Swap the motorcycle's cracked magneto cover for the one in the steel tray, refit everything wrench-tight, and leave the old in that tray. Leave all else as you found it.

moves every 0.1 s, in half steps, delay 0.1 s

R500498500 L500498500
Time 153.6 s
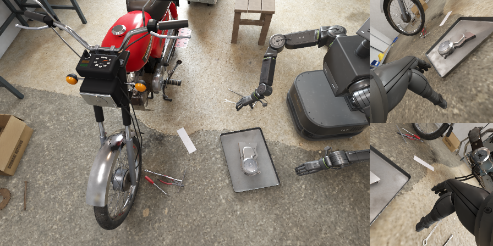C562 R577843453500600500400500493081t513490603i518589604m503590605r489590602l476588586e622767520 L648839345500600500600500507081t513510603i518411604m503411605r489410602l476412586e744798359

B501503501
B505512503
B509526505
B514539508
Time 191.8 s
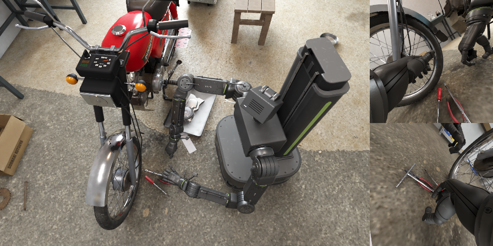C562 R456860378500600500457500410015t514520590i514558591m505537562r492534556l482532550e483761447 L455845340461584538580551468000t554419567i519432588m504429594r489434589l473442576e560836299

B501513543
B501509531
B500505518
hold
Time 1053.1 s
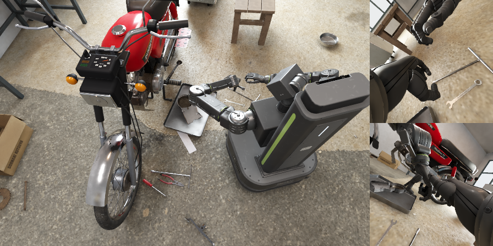C562 R588840502434574507431435533000t554580567i520567588m504571593r489566588l473558576e695791468 L568848501499600500457499410014t514479591i514442592m505463562r492466555l482467550e497782441

B505505559
B505505563
B505506567
B505507570
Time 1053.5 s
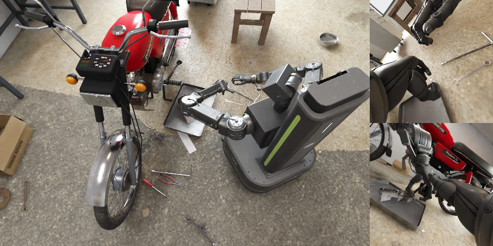C562 R563840499433574494426435519000t554580567i520567588m504571593r489566588l473558576e677791483 L543848493500600500475499403014t514479591i514442592m505463562r492466555l482467550e486782424

B505507573
B505507576
B505507579
B506508582
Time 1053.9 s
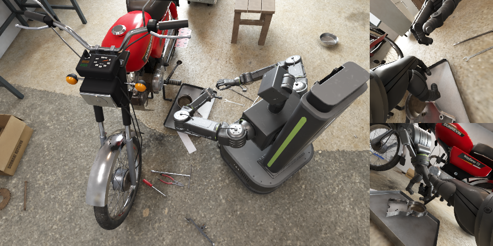C562 R535840489436574480424435503000t554580567i520567588m504571593r489566588l473558576e651791497 L517848479500600499496499400014t514479591i514442592m505463562r492466555l482467550e477782400

B506508584
B506508586
B506508587
B506508589
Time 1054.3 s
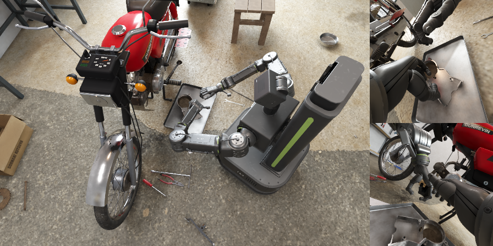C562 R507840470443574465425435485000t554580567i520567588m504571593r489566588l473558576e618791506 L492848457500600499520499402014t514479591i514442592m505463562r492466555l482467550e472782370

B506508590
B506508591
B506508591
B506508592
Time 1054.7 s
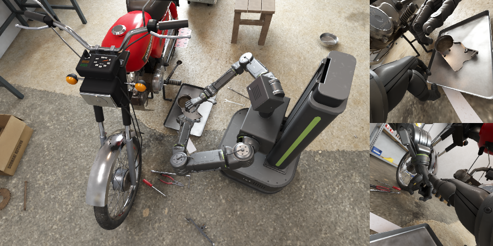C562 R486840448452574453431435468000t554580567i520567588m504571593r489566588l473558576e581791507 L474848431500600499542499409014t514479591i514442592m505463562r492466555l482467550e475782338

B506509592
B507509591
B507508590
B506508590
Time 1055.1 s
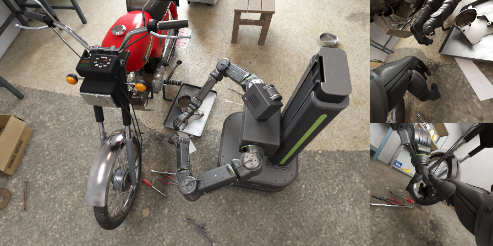C562 R467840412468574441443436449000t554580567i520567588m504571593r489566588l473558576e545791499 L460848393500600499566499425014t514479591i514442592m505463562r492466555l482467550e487782308

B506508589
B506508587
B506508585
B505508583
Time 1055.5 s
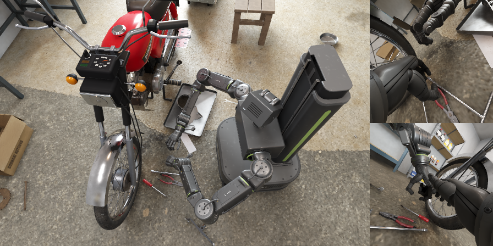C562 R460840378484574435457436436000t554580567i520567588m504571593r489566588l473558576e513791482 L458848358500600499583499444014t514479591i514442592m505463562r492466555l482467550e505782282

B505507581
B506507578
B506507575
B505507572
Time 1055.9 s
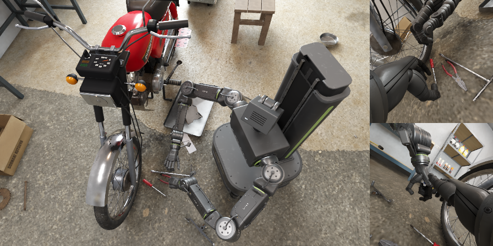C562 R460840351497574433471435429000t554580567i520567588m504571593r489566588l473558576e489791459 L463848330500600499593499462014t514479591i514442592m505463562r492466555l482467550e527782263

B504506570
B504505566
B505505562
B505505558
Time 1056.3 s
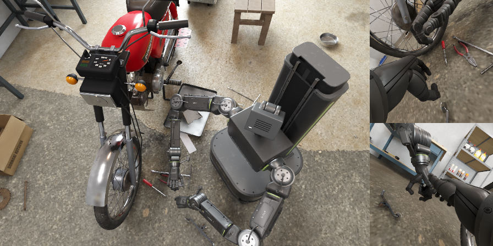C562 R467840321512574434488435425000t554580567i520567588m504571593r489566588l473558576e472791436 L474848302500600500599499484014t514479591i514442592m505463562r492466555l482467550e549782252

B504505554
B503505549
B503504545
B503504541
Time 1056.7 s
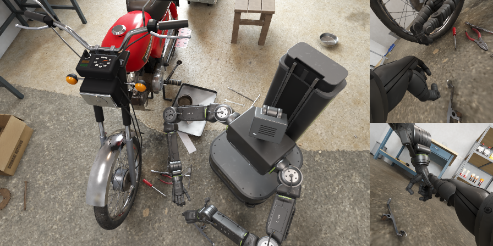C562 R476840302522574437499435424000t554580567i520567588m504571593r489566588l473558576e463791415 L485848284501600500600499499014t514479591i514442592m505463562r492466555l482467550e568782246

B503503536
B502503531
B502502526
B502502521
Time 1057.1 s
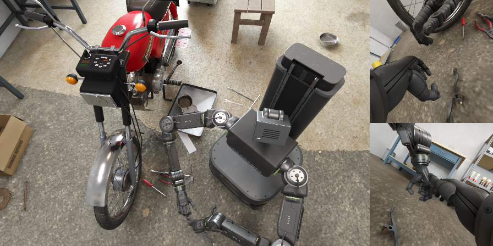C562 R483840290528574439507436424000t554580567i520567588m504571593r489566588l473558576e458791401 L494848273501600500600499509014t514479591i514442592m505463562r492466555l482467550e581782243

B501501515
B501501510
B500500506
hold
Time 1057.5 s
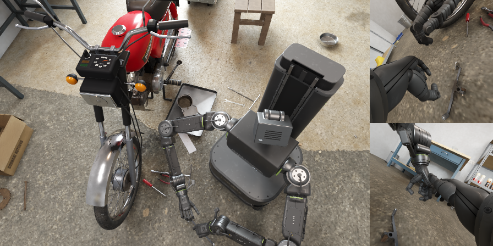C562 R486840286531574441510435424000t554580567i520567588m504571593r489566588l473558576e457791394 L498848269501600500599499513014t514479591i514442592m505463562r492466555l482467550e587782243

hold
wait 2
Lt500501501i500499502m500500501
Lt500506507i500492509m499499511
Lt500518513i502480513m498487530
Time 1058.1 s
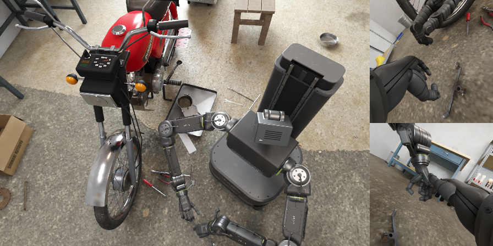C562 R486840285531574441510435424000t554580567i520567588m504571593r489566588l473558576e457791394 L498848269501600500599499513014t514479591i514441593m505463563r492466555l482467550e587782243

Lt501526512i502473510m499461540
Lt500525505i504479503m501456531
Lt498515500i505490499m502463512
Lt498507498i504497499m501478501
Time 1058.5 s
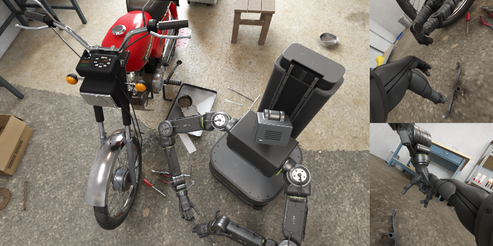C562 R486840285531574441510435424000t554580567i520567588m504571593r489566588l473558576e457791394 L498848269501600500599499513074t515506604i517414605m504426605r492466555l482467550e587782243

hold
hold
hold
Rt502498502i500501502m500499500
Rt510482512i498505509m500492497r500496499l500499500
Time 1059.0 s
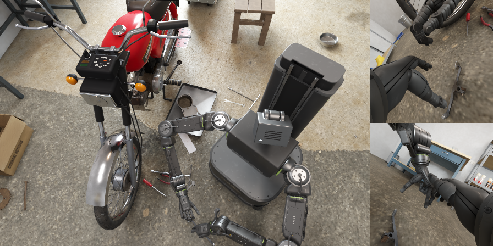C562 R486840285531574441510435424000t554580567i520567588m504571593r489566588l473558576e457791394 L498848269501600500599499513081t513511603i520413605m505411605r492466555l482467550e587782243

Rt505456528i496513515m500480491r500483493l502493498
Rt481432535i494515513m501470477r501472480l505481490
Rt455430526i495512507m501476476r502474471l507478481
Rt455449511i497508501r502485476l510484479
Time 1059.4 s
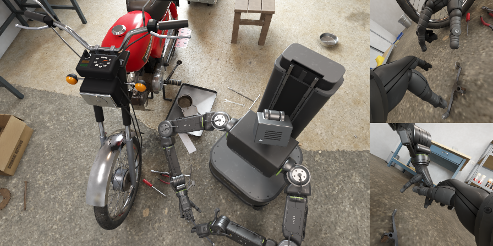C562 R486840285531574441510435424023t553529600i515583604m504545578r490543576l473543570e457791394 L498848269501600500599499513081t513511603i520413605m505411605r492466555l482467550e587782243

Rt471472499l507493484
Rm500498495r501498494
Rt495495498m500498496
Rt497498499
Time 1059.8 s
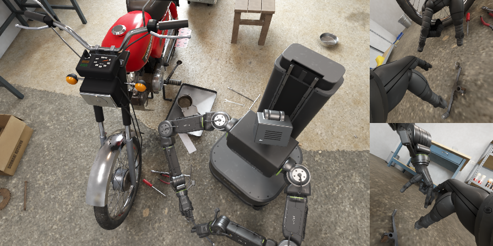C562 R486840285531574441510435424060t515491604i513589604m505538565r492534556l482533551e457791394 L498848269501600500599499513081t513511603i520413605m505411605r492466555l482467550e587782243

Rl500500499
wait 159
R497506500507506498500t500505501i500499500 L505506494502500501500t500495501i500502500m500502500
R493516499515512498500t500513502i500493502 L509512489503500503500t500487502i500508501m500508501
R490528496527518494500t500517501i500489501 L513518485506500502500t500482501i500512500m500513500
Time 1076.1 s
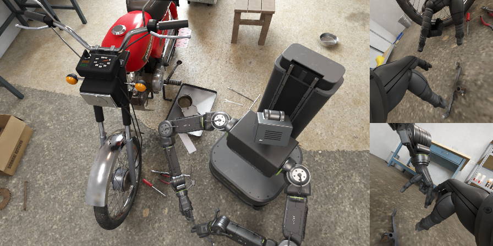C562 R486840285531574441510436424060t513490603i513589604m505536563r492533555l482533550e457791394 L498848269501600500599499513081t513510603i520412605m505411605r492466555l482467550e587782243

R486534495532522494500t499514501i499485501 L514518483507500504500t500485501m500512500
R486538495535524491500t499512500i499488500 L517522478507500504500t500488500m500511500
R481540497538526490500t500513500i500489500 L518526476509500505500t500488500i500505499m500512500
R481542497538528490500t500509500i500489500 L521530473509498505500t500493500i500510500m500512500
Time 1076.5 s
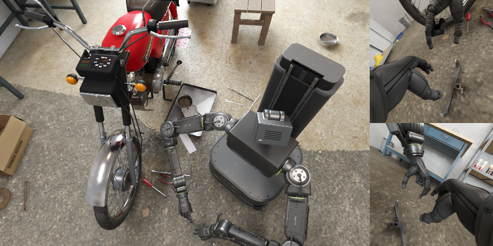C562 R484846285527583451498450414034t512508605i512573606m505536563r492533555l482533550e459798395 L501851266499600504599501513054t513492605i520425605m505425605r492466555l482467550e591783242

R480542496538528490500t500505500i500489500 L522532472509498505500t500495500i500512500m500511500
R480540496536528492500t500502500i500495500 L525534471509500505500t500497500i500507500m500505500
R480540496538528493500t500503500i500494500 L524534470510500506500i500505500m500503500
R481540497538528493500t500504500 L522532472510500506500t500498500i500501500
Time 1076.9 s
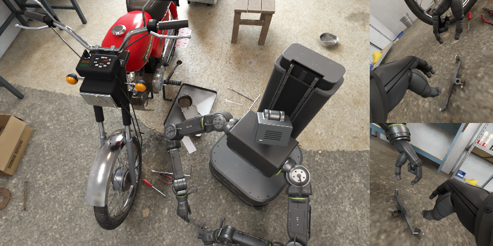C562 R481852285526590464483468407020t512516605i512562606m505536562r492533555l482533550e463805394 L504856262496600508599503514035t513484605i520436605m505437605r492466555l482467550e596786242

R480540496539528492500t500502499i500496499 L524532470510498506500t501491498i500505499m500505498r500500498l500500499
R481542494538528490500t501509498i501490498m500500499r500501499l500500499 L524534473509500505500t500498500i500501500m500502500r500501500l500499500
R481540494536526492500t500501500i500499500m500501500r500501500l500501500 L524534470509500505500t500501500m501500500r500500501l500500501
R481542494538526493500r500500501 L524534473510500504500r500500501l500500501
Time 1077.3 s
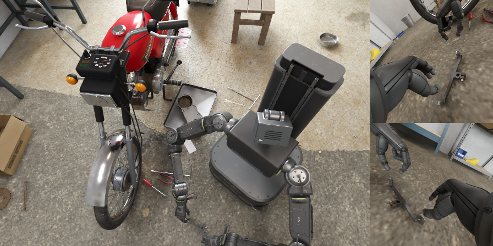C562 R477860285526595481467490406015t513520604i513557605m505536562r492533555l482533550e465808387 L507862258493599514599505514025t513478604i520440605m505441604r492466554l482467549e600787242

R480542496538526493500m500500501l500500501 L522532472510500504500e495484496
R481542494539528492500i500502500 L522532474510500504500m500499500e486478495
R480542496538528490500 L521530473509498505500t500501500e480476496
R481542494538526490500 L517524475506498505500e497500500
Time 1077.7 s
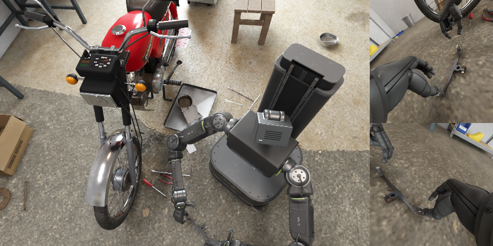C562 R474867284530595498453512413013t513521605i513557605m505537563r492534556l482533550e467810379 L511868253490597520599507514029t513481604i520439605m506440605r492466555l482467550e600785242

R480542496536526492500 L514520478505498504500
R483534495531522495500 L512516484505500504500
R487526497524518497500 L512514486506500502500
R491514498514510499500 L509510492
